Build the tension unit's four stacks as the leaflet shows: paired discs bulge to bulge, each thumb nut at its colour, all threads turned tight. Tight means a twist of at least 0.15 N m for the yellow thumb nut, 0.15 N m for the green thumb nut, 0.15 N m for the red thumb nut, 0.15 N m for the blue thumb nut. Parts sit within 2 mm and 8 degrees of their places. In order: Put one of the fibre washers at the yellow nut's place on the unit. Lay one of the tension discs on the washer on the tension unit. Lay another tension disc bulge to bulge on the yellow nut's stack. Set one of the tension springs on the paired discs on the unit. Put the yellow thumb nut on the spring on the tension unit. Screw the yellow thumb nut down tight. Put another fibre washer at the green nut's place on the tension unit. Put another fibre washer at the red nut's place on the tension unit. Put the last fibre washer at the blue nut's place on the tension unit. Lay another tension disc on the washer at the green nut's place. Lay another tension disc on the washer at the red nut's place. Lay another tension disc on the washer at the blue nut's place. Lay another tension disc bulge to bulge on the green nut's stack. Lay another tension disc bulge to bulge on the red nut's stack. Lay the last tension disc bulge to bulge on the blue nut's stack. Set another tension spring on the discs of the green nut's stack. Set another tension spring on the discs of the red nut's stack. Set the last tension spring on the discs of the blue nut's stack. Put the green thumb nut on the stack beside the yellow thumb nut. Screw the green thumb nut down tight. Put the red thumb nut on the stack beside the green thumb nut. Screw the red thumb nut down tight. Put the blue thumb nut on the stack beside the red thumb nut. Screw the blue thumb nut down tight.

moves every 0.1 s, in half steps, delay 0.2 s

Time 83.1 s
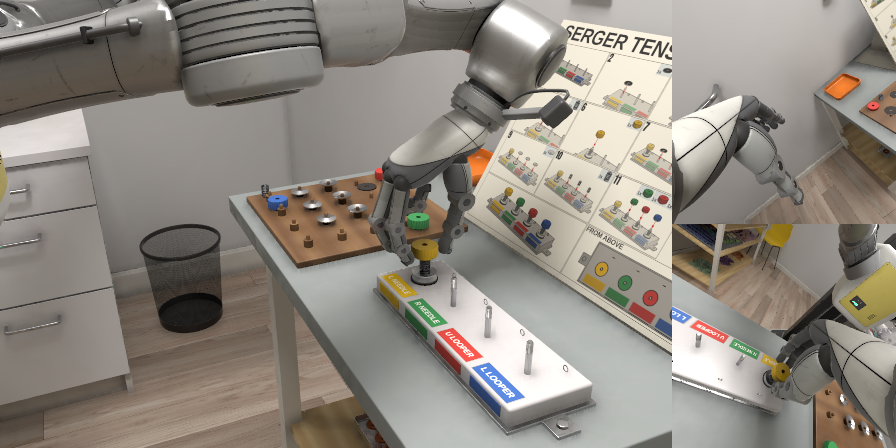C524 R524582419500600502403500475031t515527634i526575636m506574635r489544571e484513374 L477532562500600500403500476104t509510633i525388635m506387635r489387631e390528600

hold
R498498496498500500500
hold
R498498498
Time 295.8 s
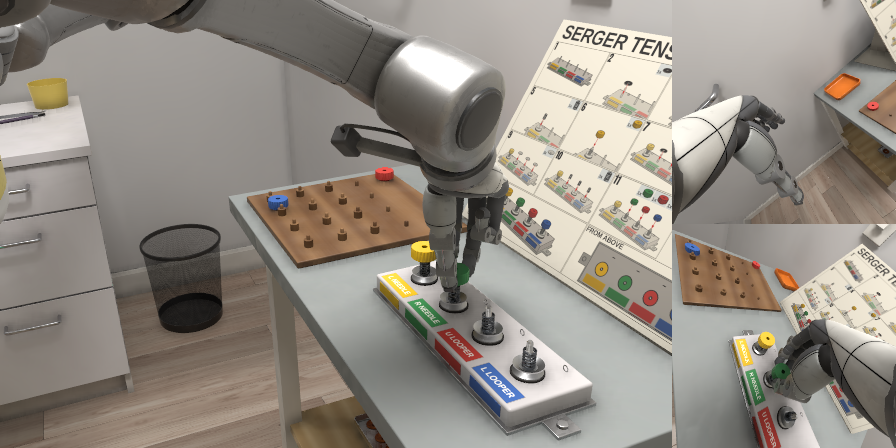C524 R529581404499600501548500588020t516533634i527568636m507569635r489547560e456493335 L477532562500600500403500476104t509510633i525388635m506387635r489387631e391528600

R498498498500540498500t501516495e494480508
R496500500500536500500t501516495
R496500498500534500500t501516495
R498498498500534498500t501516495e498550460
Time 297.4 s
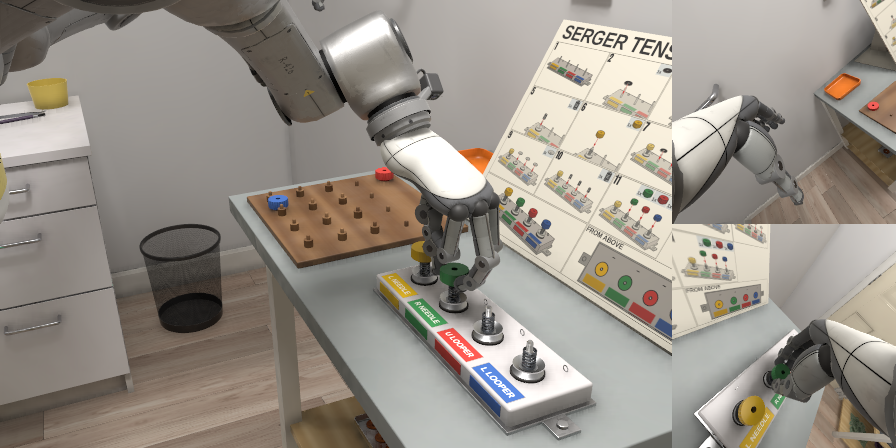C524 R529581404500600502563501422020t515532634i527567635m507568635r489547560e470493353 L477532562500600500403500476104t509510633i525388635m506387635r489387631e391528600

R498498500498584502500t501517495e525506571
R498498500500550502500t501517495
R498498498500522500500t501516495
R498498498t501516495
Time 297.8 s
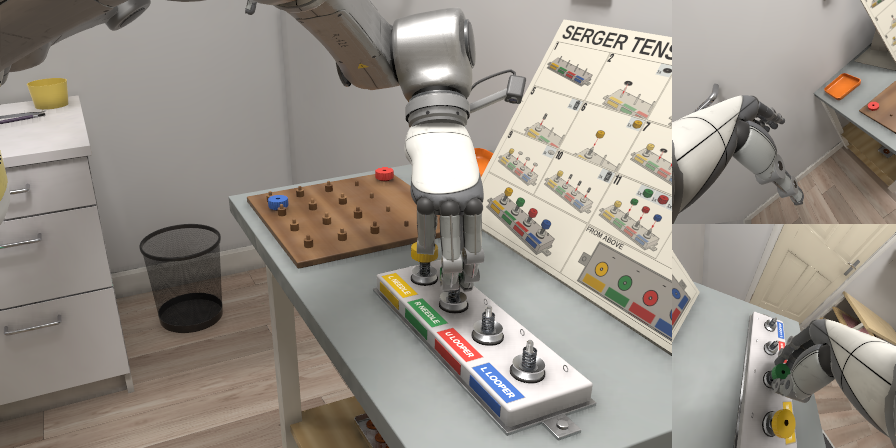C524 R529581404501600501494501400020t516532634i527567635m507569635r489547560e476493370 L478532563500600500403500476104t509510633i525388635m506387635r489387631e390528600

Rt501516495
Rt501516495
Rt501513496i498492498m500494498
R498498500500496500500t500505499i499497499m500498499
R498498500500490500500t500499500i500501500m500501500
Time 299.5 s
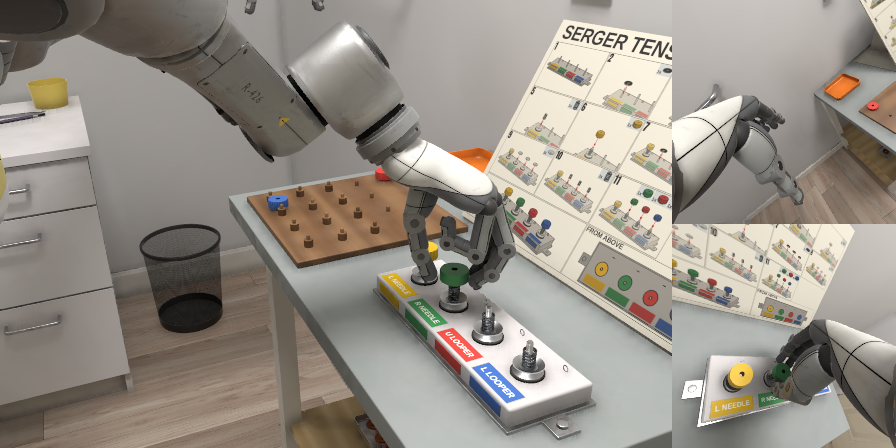C524 R529581404499600499600501490031t515527634i526574636m507575636r489545566e461495339 L477531562500600500403500476104t509510633i525388635m506387635r489387631e390528600

R500498496504404500500
R502496498504422500500
R504496496502436498500e506494510
R502496498500438498500e514524499
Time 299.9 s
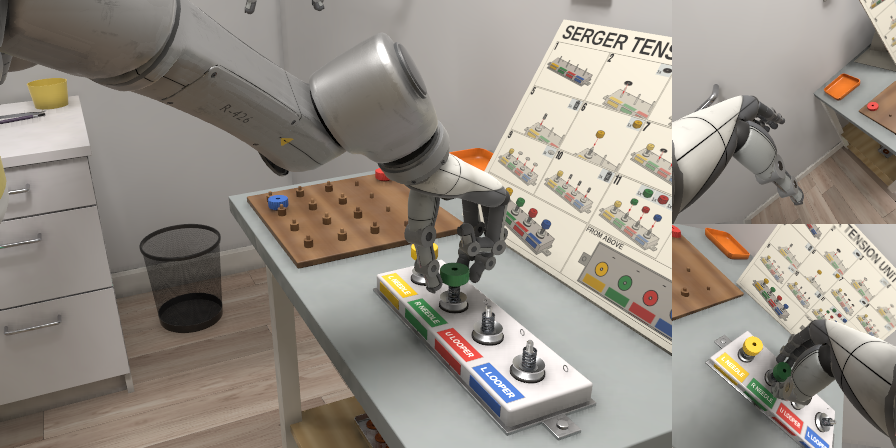C524 R529582404500600499581501559031t515527634i526574636m507574636r489543571e453496329 L477531562500600500403500476104t509510633i525388635m506387635r489387631e390528600

R500498498500432500500e522556491
R498498500500424502500e530572495
R498498498500418502500
R498498500500404502500
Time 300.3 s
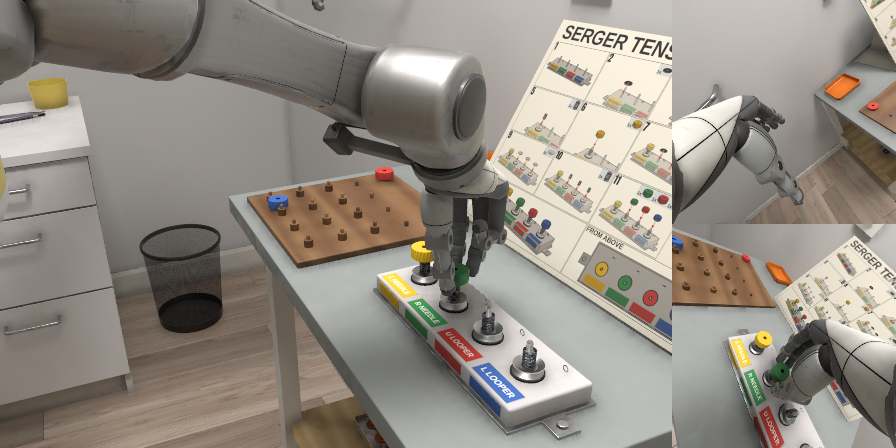C524 R529581403501600500546500589031t515527634i526574636m507574636r489543571e454499329 L477531562500600500403500476104t509510633i525388635m506387635r489387631e390528600

R498498502500390500500
R496498502500384502500
R498500500498382502500e578542595
R498500500498382502500
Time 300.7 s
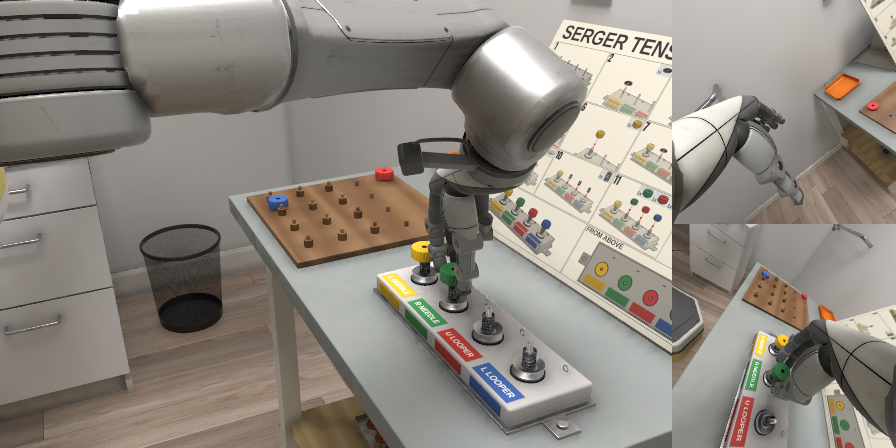C524 R529581403501600501478500598031t515527634i526574636m507574636r489543571e463512333 L477531562500600500403500476104t509510633i525388635m506387635r489387631e391528600

R498500500498380500500e565522609
R498498500496382500500e555514608
R498498500494382498500e542504598
R498498500494382498500e532488589
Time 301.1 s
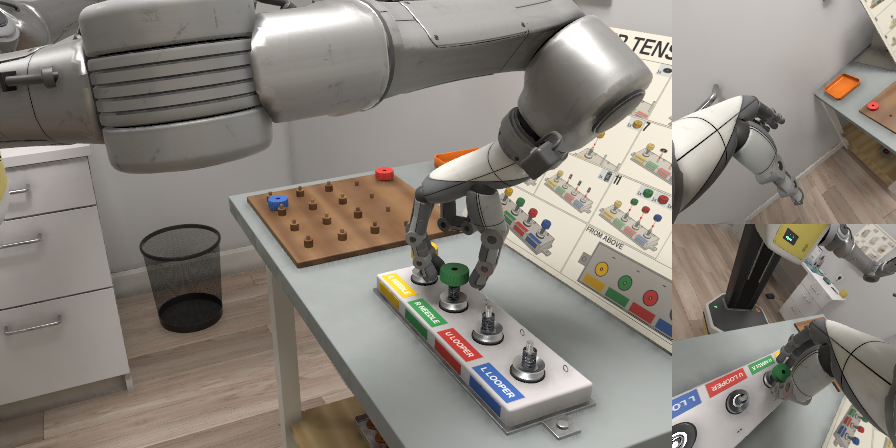C524 R529581404501600503413499550031t515527634i526574636m507574636r489543571e477519351 L478531562500600500403500476104t509510633i525388635m506387635r489387631e390528600

R500498500494388498500e519470575
R500496498494426500500
R498496496496468500500
hold
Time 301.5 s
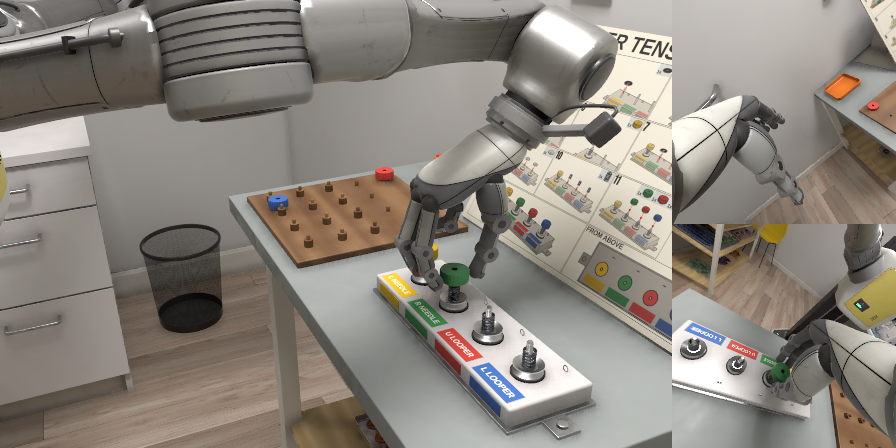C524 R529581404500600502404501474031t515527634i526574636m507574636r489543571e482516366 L477532562500600500403500476104t509510633i525388635m506387635r489387631e390528600

R500498496498500498500
hold
hold
Rt500501500i500497500m500498500
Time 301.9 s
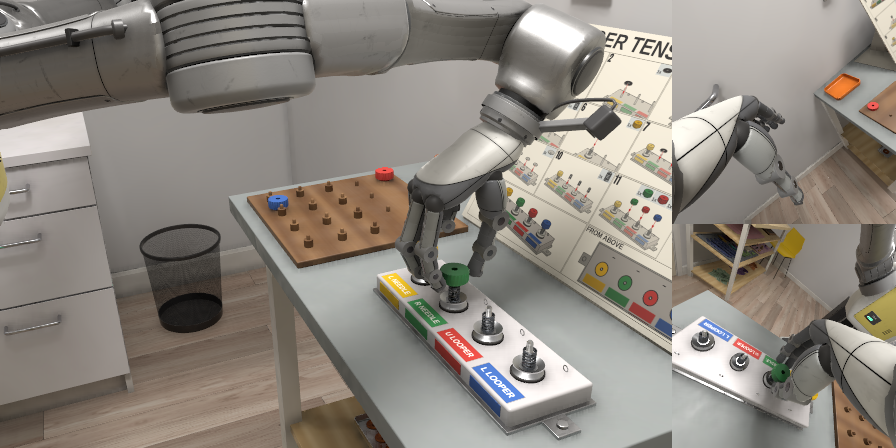C524 R529581404500600501405500467031t515527634i526574636m507574636r489543571e483515368 L477531562500600500403500476104t509510633i525388635m506387635r489387631e390528600

R498500498500502500500t501505500i500494500m500494500
R498500498500504500500i500494500
R498498498500506500500t501504500i500494500m500494500
R498498498500514500500t500499500i500498500m500499500
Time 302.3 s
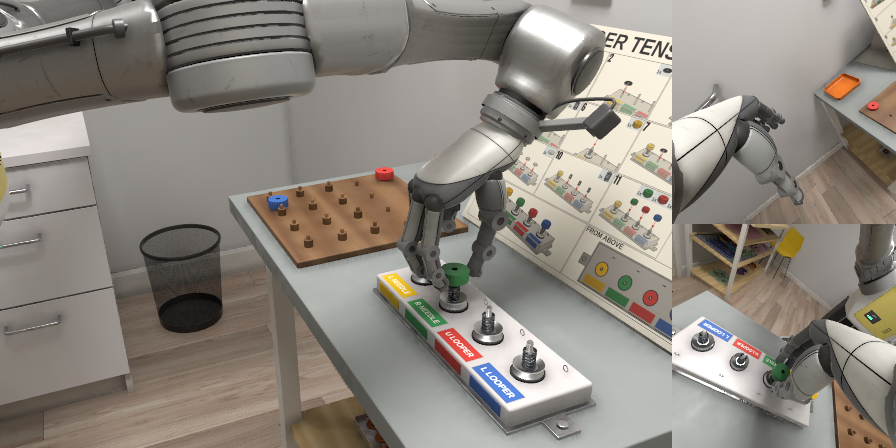C524 R530581404500600500405500468027t515529634i526572636m507572636r489543571e483515368 L477532562500600500403500476104t509510633i525388635m506387635r489387631e390528600

R498498498500530500500t500506499i499496499m500496498r500500499e502500504
R500500498500564500500t501513497i498494498m499493497r500500497
R500500498500596500500t502518495i498492497m499491496e491500470
R498500496502612500500t501516495r500500497
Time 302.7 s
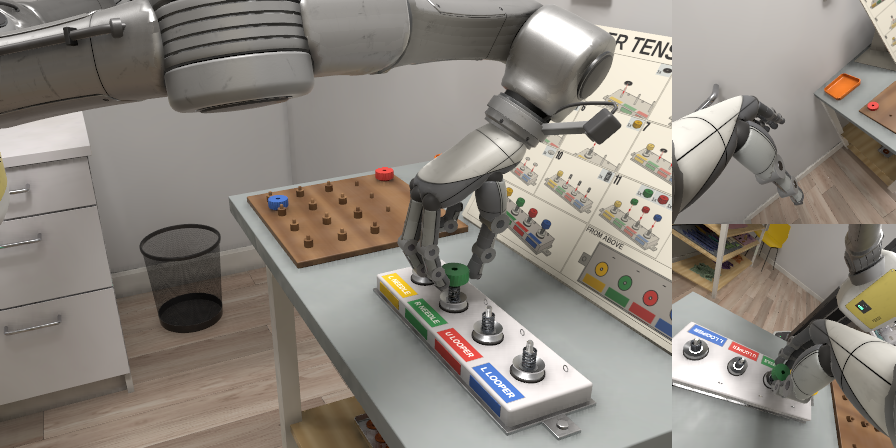C524 R529581404500600500401500484022t515531634i526568636m507570636r489543570e483515368 L477531562500600500403500476104t509510633i525388635m506387635r489387631e390528600

R498498496502618500500t501516495i499490497m500489496r500500497e469486427
R498498498502618500500t501516495r500500497
R498498498502618500500t501516495r500500497e446474410
R498498498502620498500t501516495r500501497
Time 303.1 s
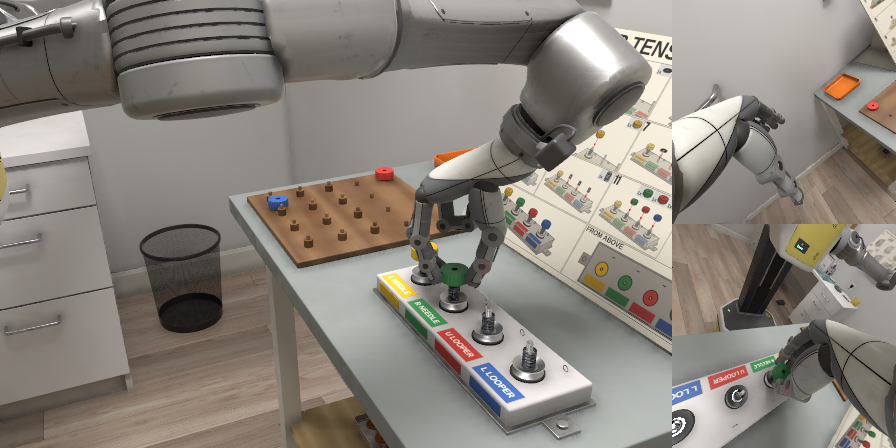C524 R530581404500600499419500558020t516533634i526568635m507569636r489543566e478513357 L477531562500600500403500476104t509510633i525388635m506387635r489387631e390528600

R498498498502618498500t501516495r500501497e432458419
R498498498502618498500t501516495
R498498496502614498500t501516495r500501498e436438455
R498498498504594498500t501516495
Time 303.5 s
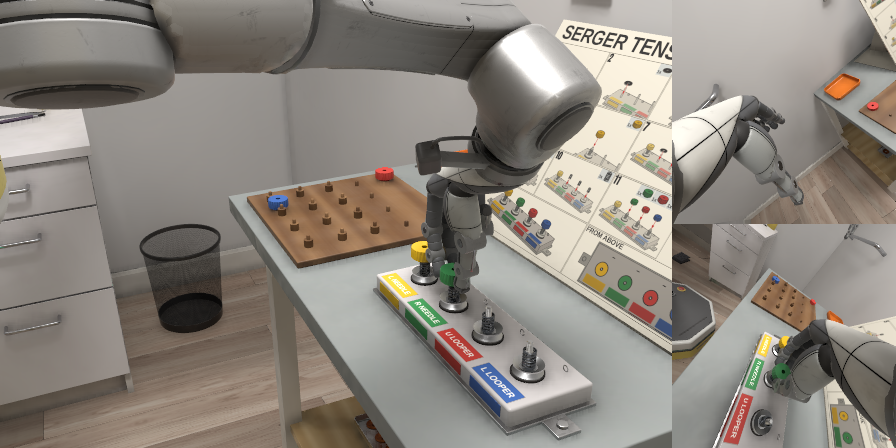C524 R529581404500600499488501599020t516532634i526567635m507569636r489544562e466506339 L477531562500600500403500476104t509510633i525388635m506387635r489387631e390528600

R498498498502570498500t501516495r500501499
R500498498502558498500t501516495r500502499e483436523
R500498498500554498500t501516495e490420546
R500498496500548498500t501517495e492432546
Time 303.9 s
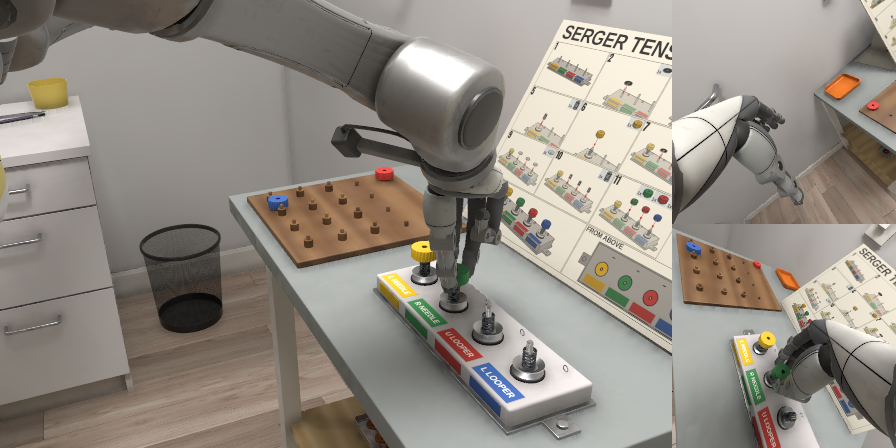C524 R529582404499600500548500588020t516532634i526567635m507569636r489545561e456494334 L477531562500600500403500476104t509510633i525388635m506387635r489387631e390528600

R498498498500540498500t501517495e495474516
R496498498500536500500t501517495
R496500498500536500500t501517495
R498498498500536498500t501517495e498552460
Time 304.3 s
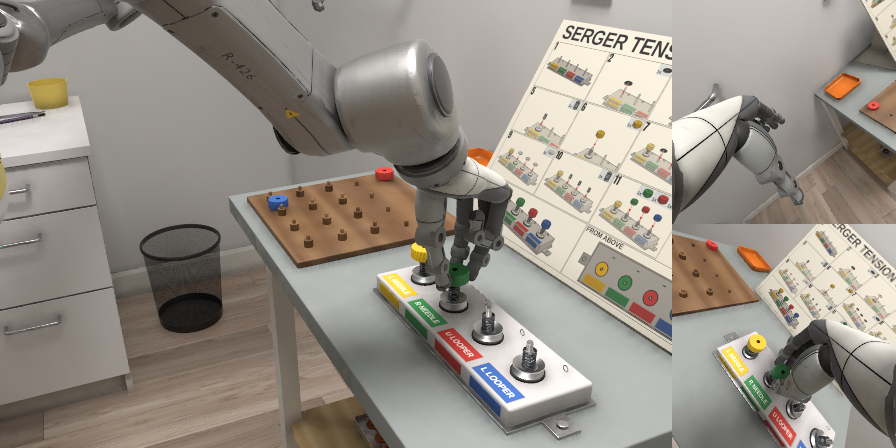C524 R529581404500600500573500568020t515532634i526567635m507569636r489547560e454483340 L477532563500600500403500476104t509510633i525388635m506387635r489387631e391528600

R496498498500536498500t501517495
R498498498500544498500t501517495e507546476
R498498498500572500500t501517495e520544491
R498498498500600500500t501517495
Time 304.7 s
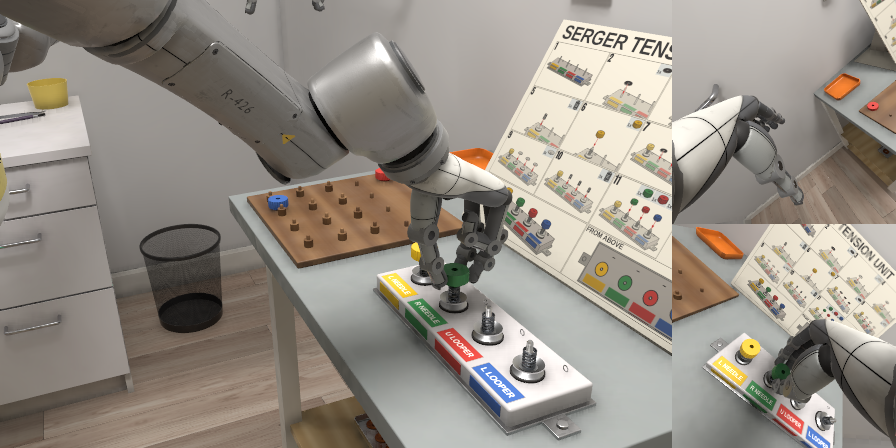C524 R529581404500600500588500547020t516532634i526567635m507569636r489547560e453491333 L477531562500600500403500476104t509510633i525388635m506387635r489387631e391528600

R498498500500614500500t501517495
R498498500500618500500t501517495e562482585
R498498500500618500500t501517495
R498498500498618500500t501517495e561478611
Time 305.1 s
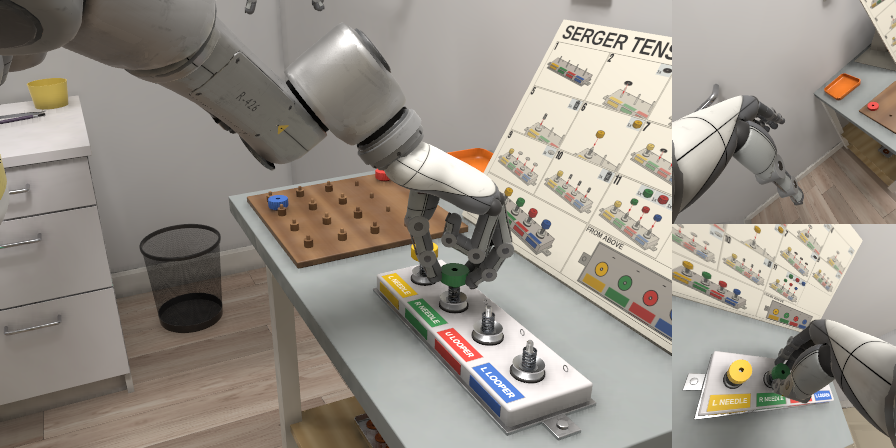C524 R529582404500600501598500480020t516532634i526567635m507569636r489547560e459496335 L477531562500600500403500476104t509510633i525388635m506387635r489387631e390528600

R500498500498618502500t501517495
R500498500498618502500t501517495
R498498498498618502500t501518495i498493498e543500606
R498498500498610502500t501518495e534500597
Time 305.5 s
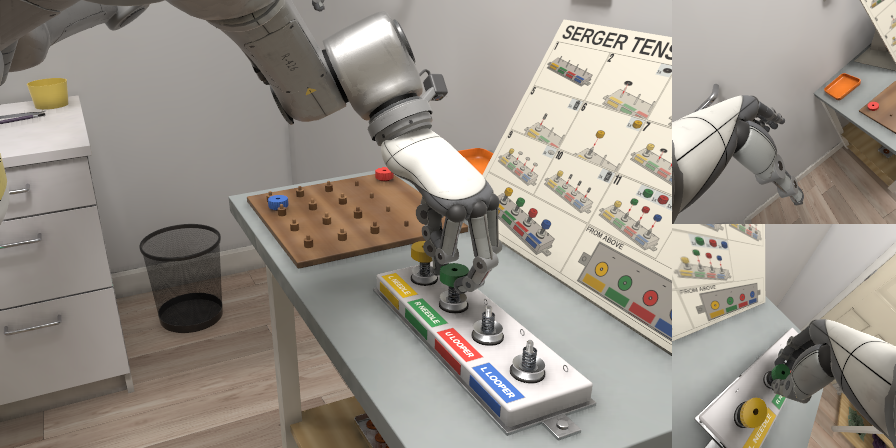C524 R530582404501600502560501420020t515531634i526566635m507568636r489547560e470492355 L477532562500600500403500476104t509510633i525388635m506387635r489387631e391528600

R498498500498578502500t501518495
R498498500500542502500t501518495
R498498500500516502500t501517495
Rt501517495
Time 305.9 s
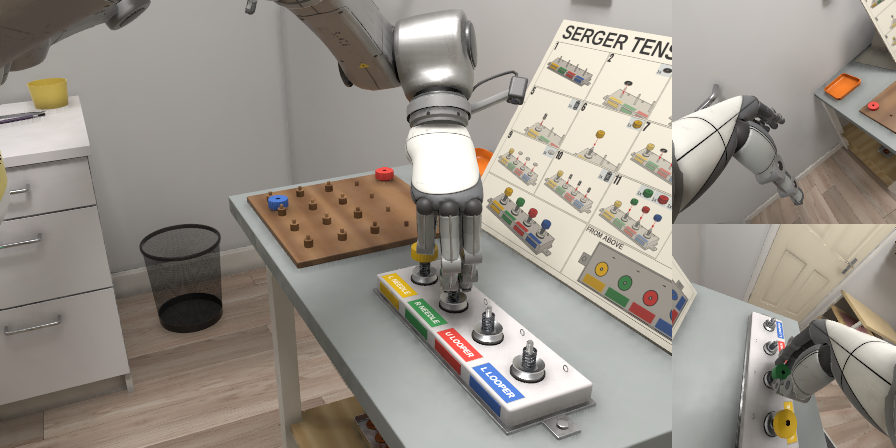C524 R530582404501600500488500401020t515532634i525567636m507569636r489547560e476492371 L478532563500600500403500476104t509510633i525388635m506387635r489387631e390528600

R498498500t501517495
Rt501517495i499492497
Rt500512497i499494498m499493497
R498498500502496500500t500503499i500498499m500498499
R498498500502490500500t500499500i499500500m501500500
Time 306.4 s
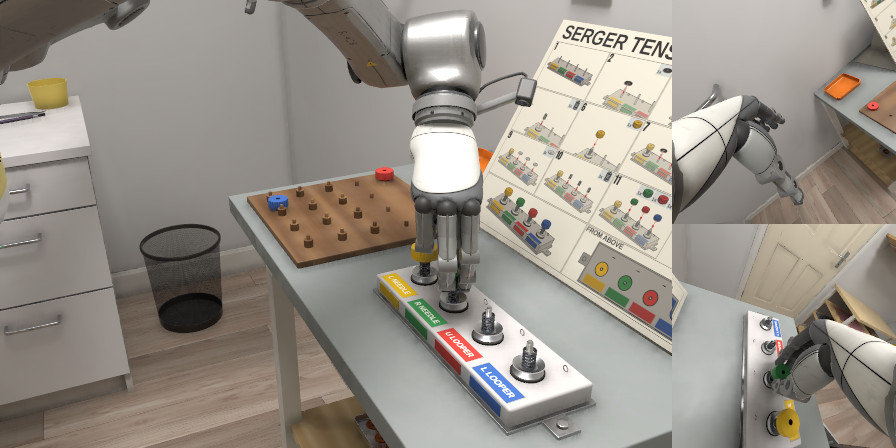C524 R530582404500600500485500401020t515532634i526567635m507569636r489547560e477493373 L477531562500600500403500476104t509510633i525388635m506387635r489387631e390528600

R498498500500474498500i500501500m501500500
R498498498500454498500t500499500m500501500
R498498498500422500500t500499500i500501500e480488457
R498498498500398500500t499496500i500503500m500503500
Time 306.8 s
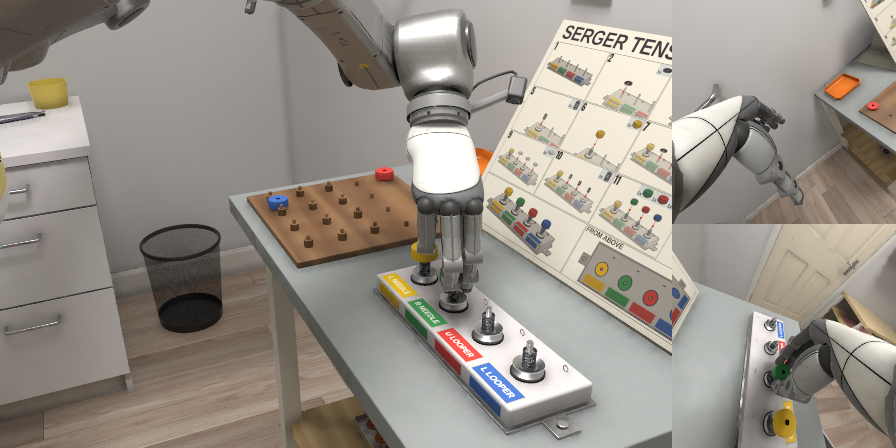C524 R530581404500600500497500400023t515530634i526569636m508571636r489547560e477493371 L477532562500600500403500476104t509510633i525388635m506387635r489387631e390528600

R496498498500386500500t499495500i499504500m500504500
R496500496502382498500t500497500e456504402
R496500496502382498500t500501500i500502500r500499502
R496500496502382500500m500500499r500498506
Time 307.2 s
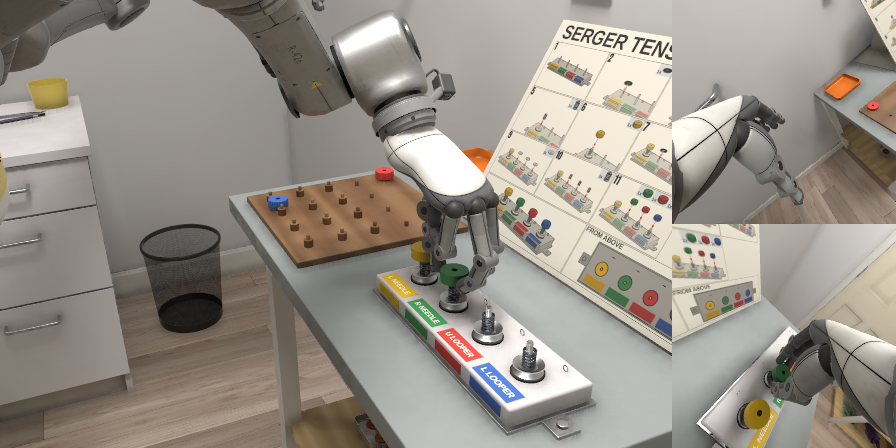C524 R530581404500600500555500416030t515527634i526572636m507574636r489547560e471491359 L477532563500600500403500476104t509510633i525388635m506387635r489387631e390528600

R496500496500382500500t500501500r500497507
R496500496502382500500r500498507
R498498496502386498500r500499505
R500498494504392500500
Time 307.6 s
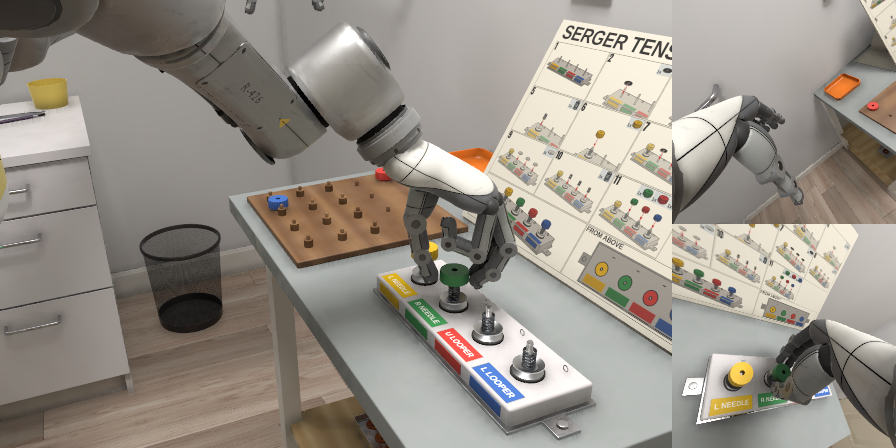C524 R529582404499600499600501495031t515527634i525574636m507575635r489544567e460494338 L477531562500600500403500476104t509510633i525388635m506387635r489387631e390528600

R500498496504408500500r500500502
R502496498504426500500
R502496496502438498500e507492512
R502496498500438498500e514526499
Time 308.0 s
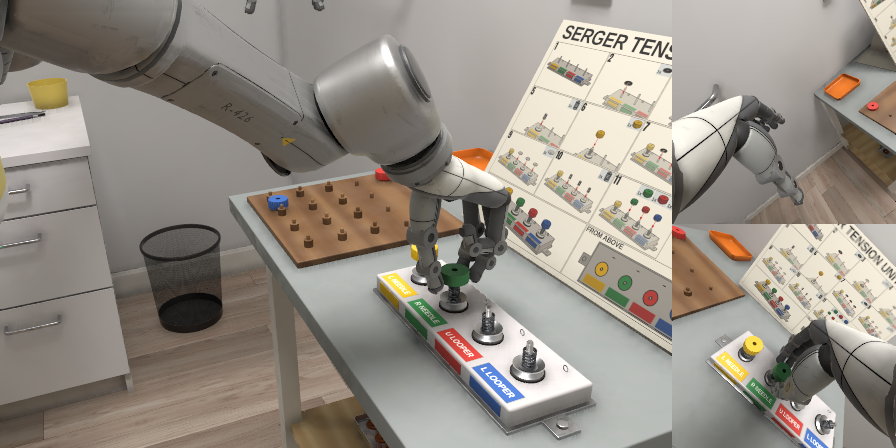C524 R529582404499600499583501556031t515527634i526574636m507575635r489543571e453495330 L477531562500600500403500476104t509510633i525388635m506387635r489387631e390528600

R498498498500432500500e522560489
R496498500500424500500e532576493
R496498498500418500500
R498498500500404502500
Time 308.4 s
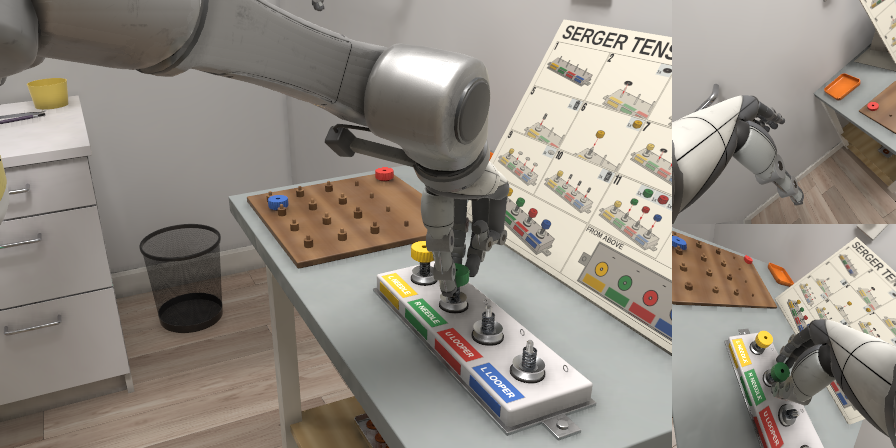C524 R529582403501600500544500590031t515527634i526574636m507575635r489543571e454499330 L477531562500600500403500476104t509510633i525388635m506387635r489387631e391528600

R498498502500390502500
R498500502500382502500
R500500500498382500500e578542595
R498500500496382500500
